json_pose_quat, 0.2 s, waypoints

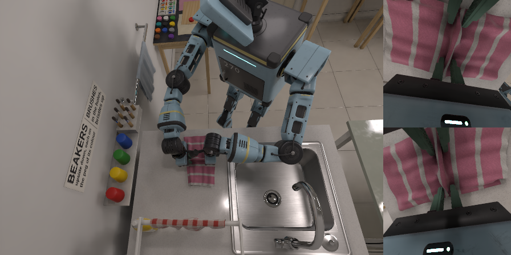R 555 38 926, -16 19 -97, 73 69 1, 16. L 493 106 925, 11 -11 -99, -72 -69 0, 17. Base. Camera 726 361 1975, -27 -37 -89, -66 75 -11
{"right": {"position": [0.555, 0.038, 0.926], "rotation": [0.112, -0.393, -0.911, -0.055], "gripper": 0.016}, "left": {"position": [0.493, 0.106, 0.925], "rotation": [0.031, 0.916, -0.393, 0.071], "gripper": 0.017}, "base": [0.000, 0.000, 0.000]}

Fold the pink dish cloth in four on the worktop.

{"right": {"position": [0.555, 0.038, 0.920], "rotation": [0.116, -0.393, -0.910, -0.055], "gripper": 0.015}, "left": {"position": [0.493, 0.107, 0.919], "rotation": [0.030, 0.917, -0.393, 0.069], "gripper": 0.015}}
